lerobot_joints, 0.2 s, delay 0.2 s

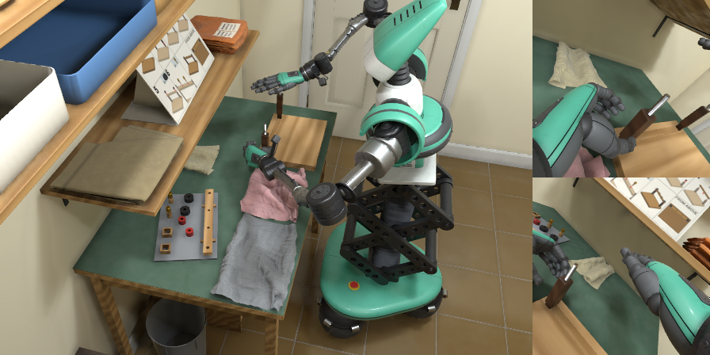R joints -39 116 45 139 29 -40 84, 489 -108 204, 38 19 -91, 83 37 42, 29, tips 56 104 75, 26 142 99, 4 153 102, -17 144 98, -39 121 88. L joints 76 62 -94 111 81 1 61, 508 44 97, -4 -91 -41, -100 6 -2, 47, tips 15 -16 125, 21 -78 125, 4 -78 125, -13 -78 122, -28 -80 109. Torso joints 198. Base. Camera 133 1469 1286, 18 -72 -67, -97 -25 0
{"right_j1.pos": -38.6, "right_j2.pos": 115.9, "right_j3.pos": 44.6, "right_j4.pos": 139.0, "right_j5.pos": 29.3, "right_j6.pos": -40.0, "right_j7.pos": 84.2, "right_grip.pos": 30, "right_thumb_x.pos": 55.7, "right_thumb_y.pos": 103.7, "right_thumb_z.pos": 74.5, "right_index_x.pos": 26.1, "right_index_y.pos": 142.0, "right_index_z.pos": 99.1, "right_middle_x.pos": 4.1, "right_middle_y.pos": 153.3, "right_middle_z.pos": 102.0, "right_ring_x.pos": -17.2, "right_ring_y.pos": 144.3, "right_ring_z.pos": 97.7, "right_little_x.pos": -39.1, "right_little_y.pos": 120.7, "right_little_z.pos": 88.1, "left_j1.pos": 75.7, "left_j2.pos": 61.7, "left_j3.pos": -94.5, "left_j4.pos": 111.3, "left_j5.pos": 81.4, "left_j6.pos": 1.4, "left_j7.pos": 61.3, "left_grip.pos": 49, "left_thumb_x.pos": 15.4, "left_thumb_y.pos": -15.6, "left_thumb_z.pos": 124.6, "left_index_x.pos": 20.7, "left_index_y.pos": -77.8, "left_index_z.pos": 125.3, "left_middle_x.pos": 3.9, "left_middle_y.pos": -78.2, "left_middle_z.pos": 125.4, "left_ring_x.pos": -12.7, "left_ring_y.pos": -78.3, "left_ring_z.pos": 121.8, "left_little_x.pos": -27.6, "left_little_y.pos": -80.5, "left_little_z.pos": 109.1, "t1.pos": 198.1, "forward.pos": 0.0, "left.pos": 0.0, "turn_left.pos": 0.0}

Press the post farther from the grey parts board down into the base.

{"right_j1.pos": -38.3, "right_j2.pos": 115.8, "right_j3.pos": 44.6, "right_j4.pos": 139.1, "right_j5.pos": 29.5, "right_j6.pos": -40.1, "right_j7.pos": 84.1, "right_grip.pos": 30, "right_thumb_x.pos": 56.0, "right_thumb_y.pos": 104.1, "right_thumb_z.pos": 74.3, "right_index_x.pos": 26.4, "right_index_y.pos": 144.6, "right_index_z.pos": 95.5, "right_middle_x.pos": 4.2, "right_middle_y.pos": 153.2, "right_middle_z.pos": 102.3, "right_ring_x.pos": -17.2, "right_ring_y.pos": 144.4, "right_ring_z.pos": 97.6, "right_little_x.pos": -40.4, "right_little_y.pos": 123.3, "right_little_z.pos": 84.8, "left_j1.pos": 78.0, "left_j2.pos": 67.8, "left_j3.pos": -87.8, "left_j4.pos": 112.8, "left_j5.pos": 101.2, "left_j6.pos": -16.6, "left_j7.pos": 38.4, "left_grip.pos": 49, "left_thumb_x.pos": 15.4, "left_thumb_y.pos": -15.9, "left_thumb_z.pos": 124.6, "left_index_x.pos": 20.6, "left_index_y.pos": -78.4, "left_index_z.pos": 125.2, "left_middle_x.pos": 3.9, "left_middle_y.pos": -78.6, "left_middle_z.pos": 125.3, "left_ring_x.pos": -12.7, "left_ring_y.pos": -78.5, "left_ring_z.pos": 122.0, "left_little_x.pos": -27.6, "left_little_y.pos": -80.5, "left_little_z.pos": 109.0, "t1.pos": 197.3, "forward.pos": -0.2, "left.pos": 0.0, "turn_left.pos": 0.0}
